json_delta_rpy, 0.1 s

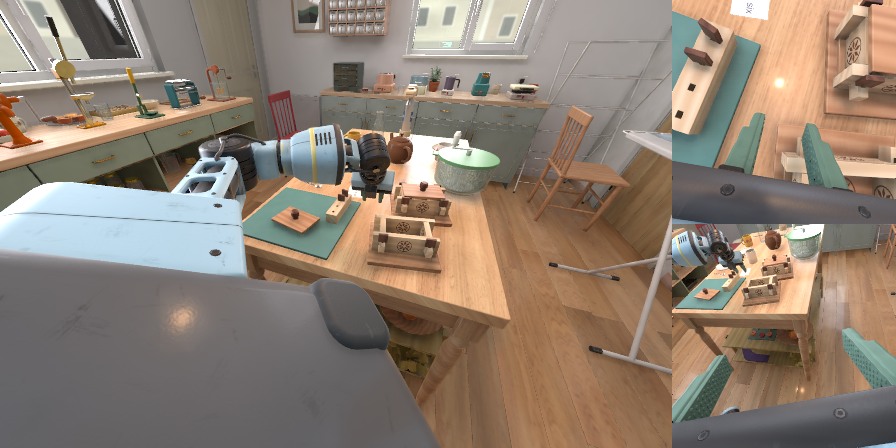R 378 -185 355, 38 84 -40, 92 -40 3, 110. L 501 630 120, 31 43 -85, 81 -58 0, 38. Base. Head 69 37. Camera 171 81 489, 28 75 -60, 94 -35 0

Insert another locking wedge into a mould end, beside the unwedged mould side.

{"left": {"position": {"x": -7.4, "y": 20.6, "z": -1.0}, "rotation": {"roll": 2.4, "pitch": -1.5, "yaw": -0.5}}}
